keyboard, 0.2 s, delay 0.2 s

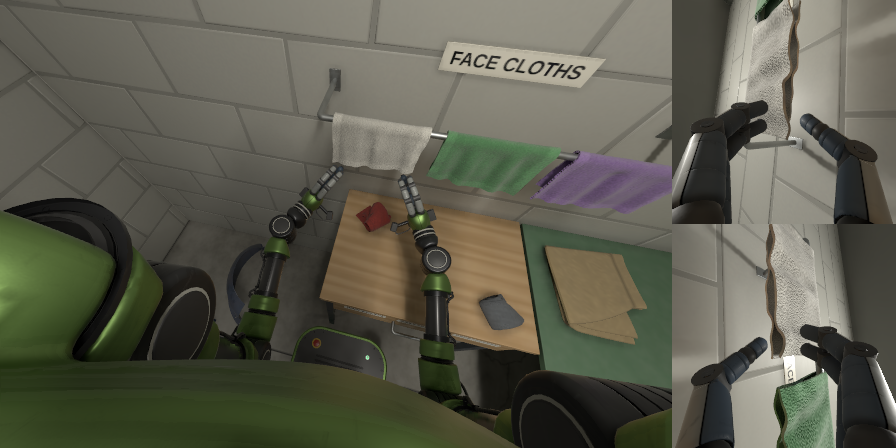R 192 515 432, -39 -64 66, -18 -65 -73, 36, tips 0 -27 146, 12 26 147, -12 26 146. L 4 525 478, 66 -64 40, 19 66 73, 35, tips 0 27 145, 12 -26 147, -12 -26 146. Base. Head 14 60. Camera 1637, 0 87 50, 100 0 0

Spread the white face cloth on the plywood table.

R> r13 w1 L> d1 r13 x1
